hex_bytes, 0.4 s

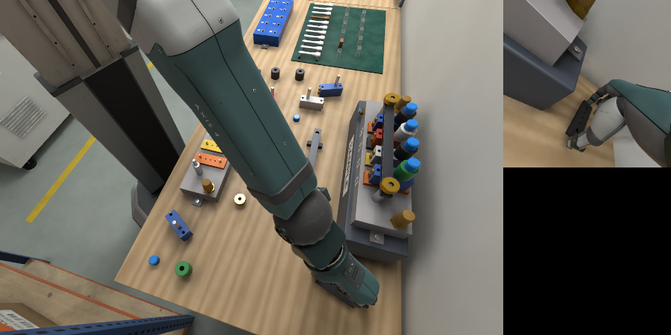R 140 511 32, -7 99 -10, 83 0 -56, 51, tips 15 1 124, 15 91 125, 6 43 71. Base. Camera 524, -4 86 50, 100 5 0

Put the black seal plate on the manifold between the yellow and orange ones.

7F88027A8800800800A03800800800800800800800800800800800800
